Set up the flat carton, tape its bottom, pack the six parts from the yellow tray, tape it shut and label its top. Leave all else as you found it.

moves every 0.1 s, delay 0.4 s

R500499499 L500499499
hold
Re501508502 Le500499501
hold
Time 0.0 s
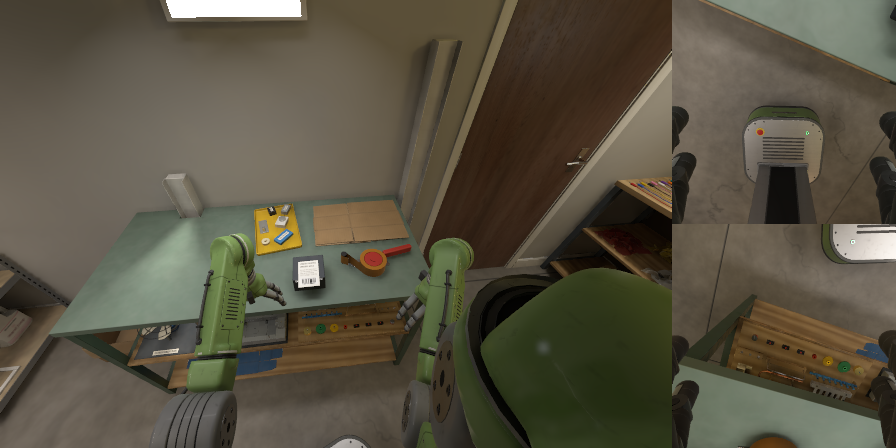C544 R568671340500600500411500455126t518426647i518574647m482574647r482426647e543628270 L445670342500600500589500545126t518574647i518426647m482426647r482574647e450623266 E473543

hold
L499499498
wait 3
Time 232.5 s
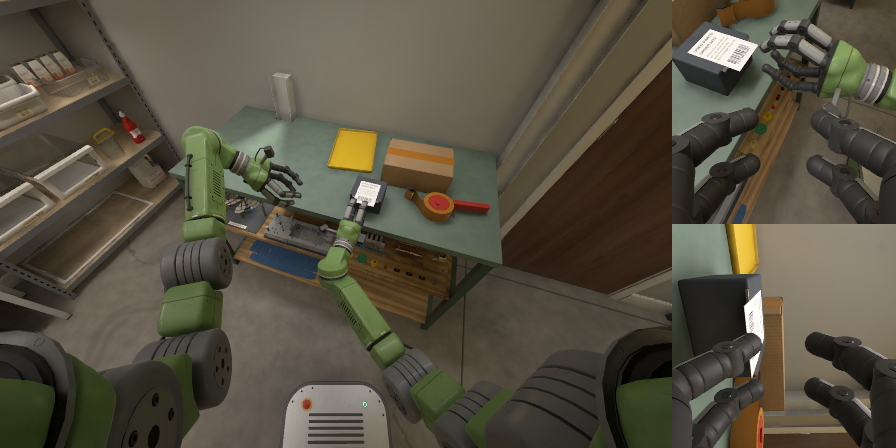C552 R523655388534500594500400500029t519477647i518523647m482523646r482477646e541644263 L473630382577564502504499400035t518525647i518474647m482475646r482525646e441603305 E500552

R508521520
R507509515
R506502511
R505500510
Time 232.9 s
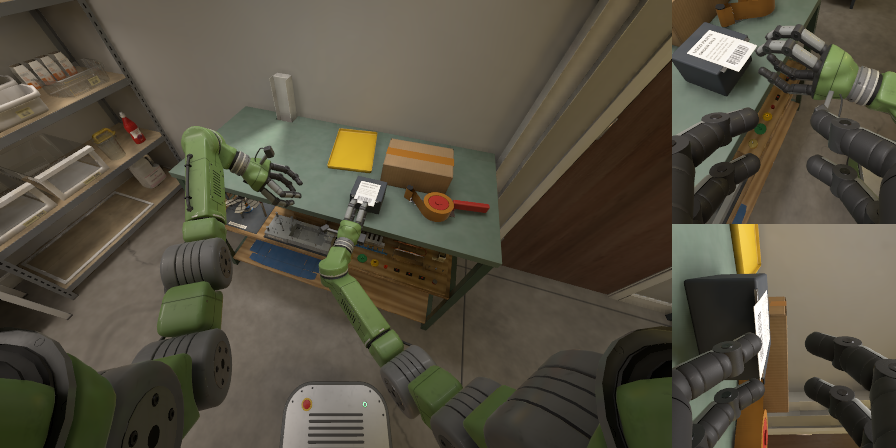C552 R524659392534500594500400500029t519477647i518523647m482523646r482477646e541644266 L473629382577564502504499400035t518525647i518474647m482475646r482525646e441603306 E500552

R505499511
R505499510
R503500506
hold
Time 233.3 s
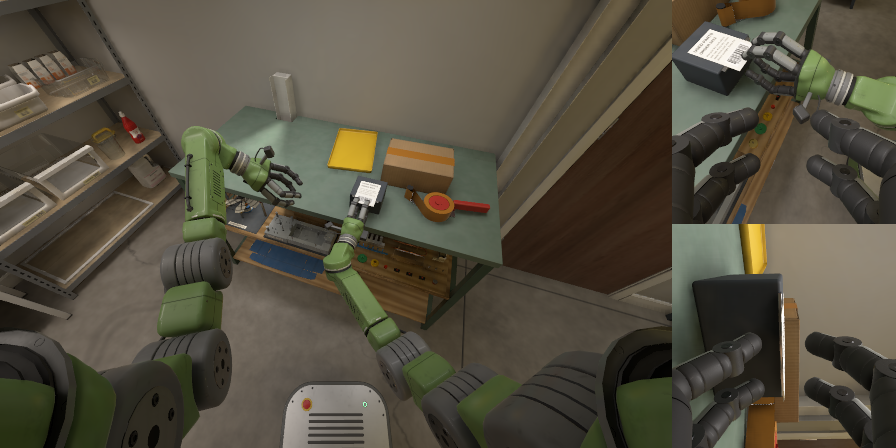C552 R526663398534500594500400500029t519477647i518523647m482523646r482477646e539642272 L473630382577564502504499400035t518525647i518474647m482475646r482525646e441603305 E500552

hold
hold
hold
R501499499
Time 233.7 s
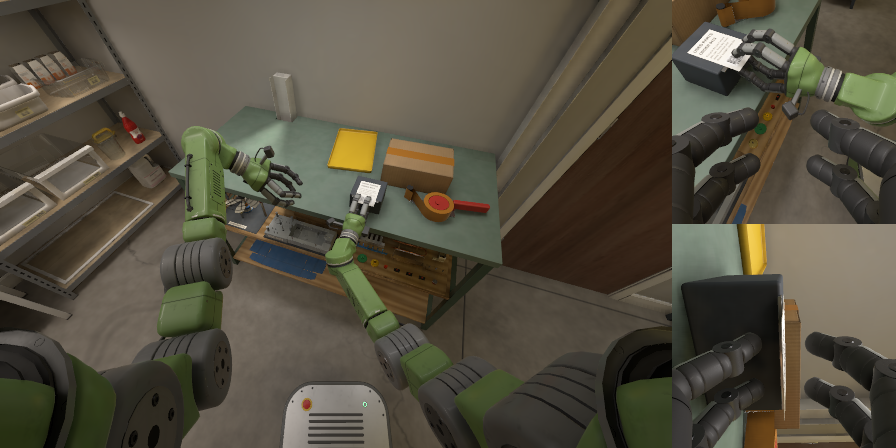C552 R528663402534500594500400500029t519477647i518523647m482523646r482477646e538641276 L473630382577564502504499400035t518525647i518474647m482475646r482525646e441603305 E500552

R502499499
hold
R501499498
hold
hold
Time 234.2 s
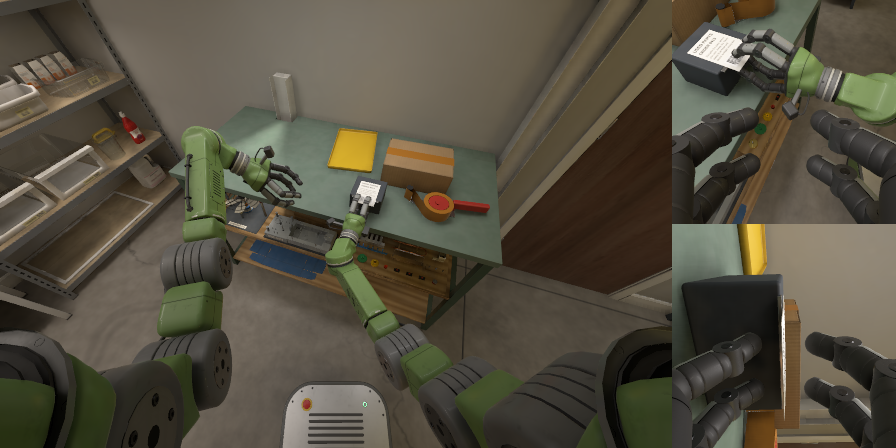C552 R528663402534500594500400500029t519477647i518523647m482523646r482477646e538641276 L473629382577564502504499400035t518525647i518474647m482475646r482525646e441603306 E500552

hold
Rt500505500i500495500m500495500r500504500
hold
Rt500505500i500495500m500495500r500505500
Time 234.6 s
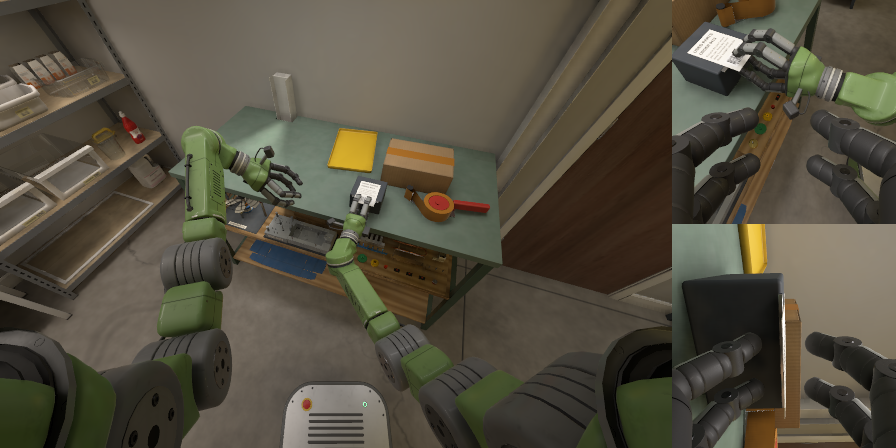C552 R528663402534500594500400500029t519477647i518523647m482523646r482477646e538641275 L473629382577564502504499400035t518525647i518474647m482475646r482525646e441603306 E500552

Rt500505500i500495500m500495500r500505500
Rt500505500i500495500m500495500r500505500
Rt500505500i500495500m500495500r500505500
Rt500505500i500495500m500495500r500505500
Rt500505500i500495500m500495500r500505500
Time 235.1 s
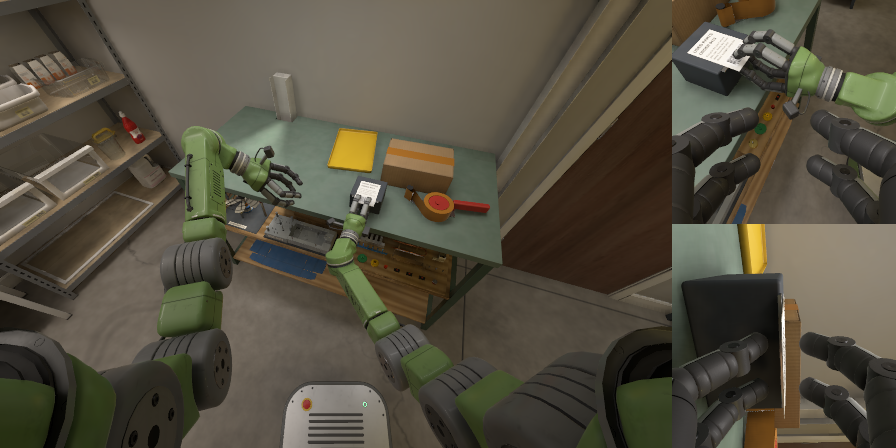C552 R528663402534500594500400500020t519482647i518518647m482518646r482481646e538641275 L473630382577564502504499400035t518525647i518474647m482475646r482525646e441603305 E500552

Rt500505500i500495500m500495500r500505500
Rt500505500i500495500m500495500r500505500
Ri500495500m500495500r500505500
Ri500499500m500496500r500505500
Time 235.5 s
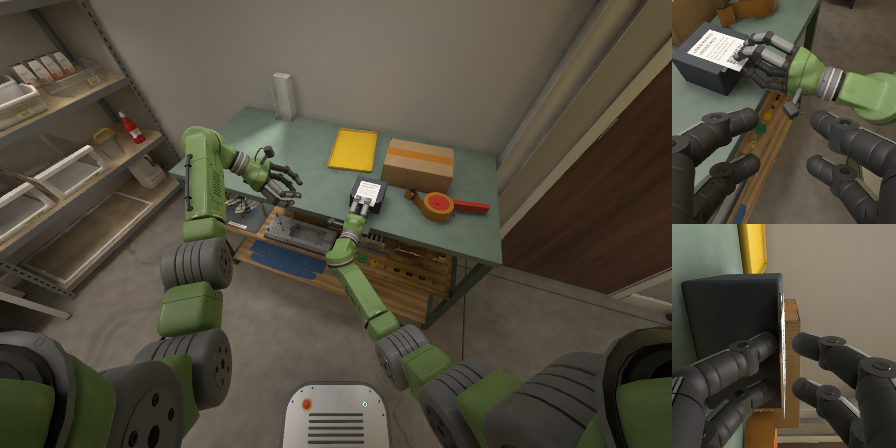C552 R528663402534500594500400500008t519489647i518513647m482512647r482487646e538641275 L473629382577564502504499400035t518525647i518474647m482475646r482525646e441603306 E500552

Rt500504498i500495497m500496498r500504498
Rt499507496i500490495m500491495r500508496
Rt499510495i500486493m500486493r500512494
R501499499
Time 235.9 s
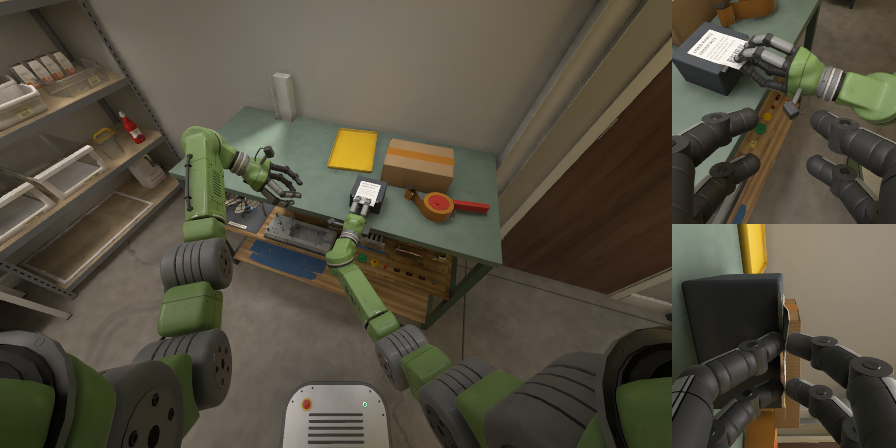C552 R528663402534500594500400500000t519494647i518508647m482508647r482492647e538641275 L473630382577564502504499400035t518525647i518474647m482475646r482525646e441603306 E500552

Rm500487494
Rt500509496
hold
hold
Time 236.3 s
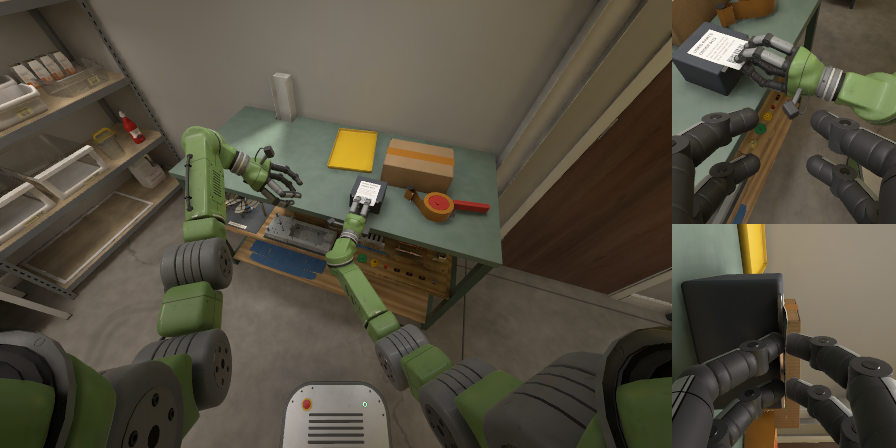C552 R528663402534500594500400500000t519494646i518507646m482507646r482494646e538641275 L473630382577564502504499400035t518525647i518474647m482475646r482525646e441603305 E500552

R498498490
R495497482
R492497475
R492493476
R492490475501500500500
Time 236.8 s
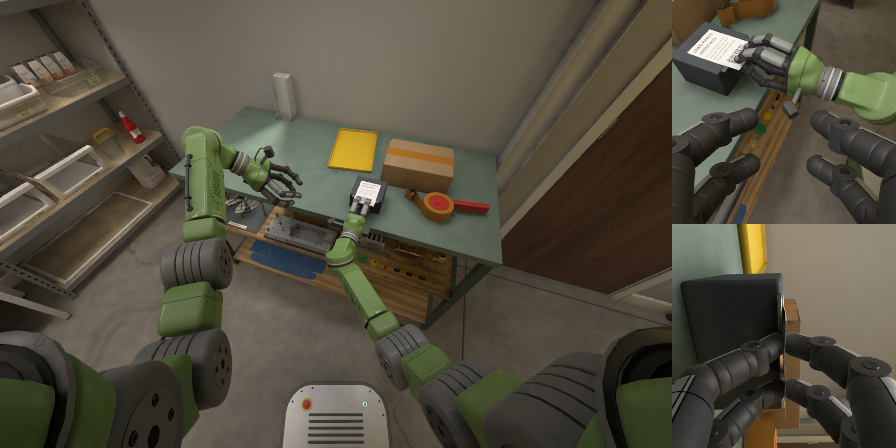C552 R528663401534500594500400500000t518495647i518507646m482506646r482494646e538641275 L473630382577564502504499400035t518525647i518474647m482475646r482525646e441603305 E500552

R491487473
R491482473
R492476474
R494464480
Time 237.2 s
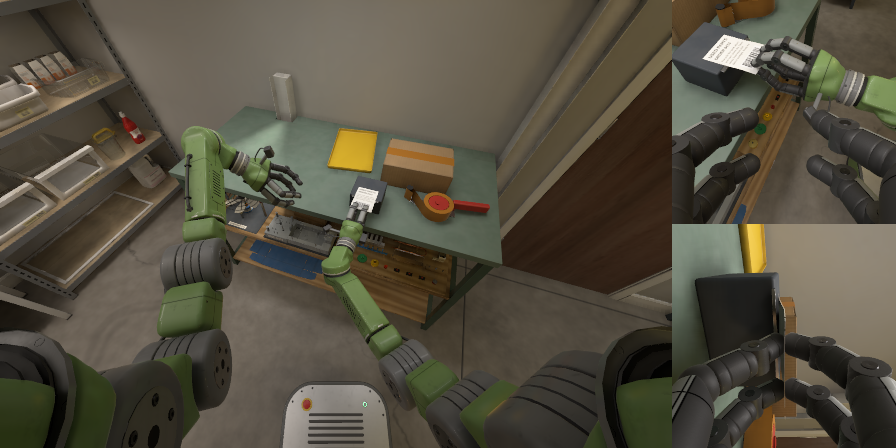C552 R524661392534501594500400501000t518495647i518507646m482506646r482494646e540643268 L473629382577564502504499400035t518525647i518474647m482475646r482525646e441603306 E500552

R497453487
R499446492
R499446495
R500465498
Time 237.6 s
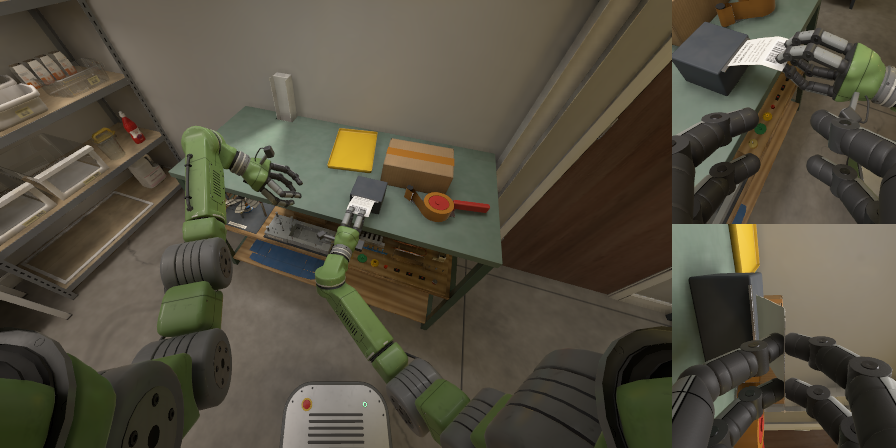C552 R520652381534501594500400501000t518495647i518506646m482506646r482494646e543645259 L473630382577564502504499400035t518525647i518474647m482475646r482525646e441603306 E500552

hold
R501498499i499488495
R501499499
R501499499500498500500
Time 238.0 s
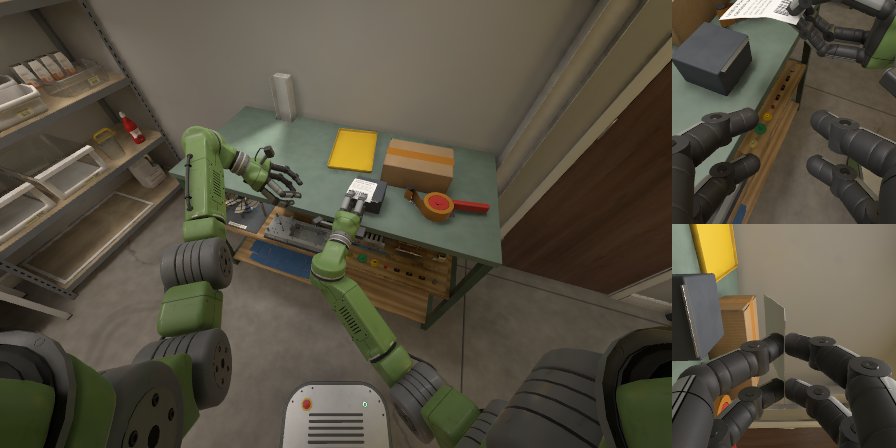C552 R519630378534500594500400500000t518495647i518507646m482506646r482494646e544643257 L473629382577564502504499400035t518525647i518474647m482475646r482525646e441603306 E500552

R499501500498487499500 L500497498
R497501501497475498500 L500495499
R497500500497471497500 L500495499
R497500500497472497500 L501495498
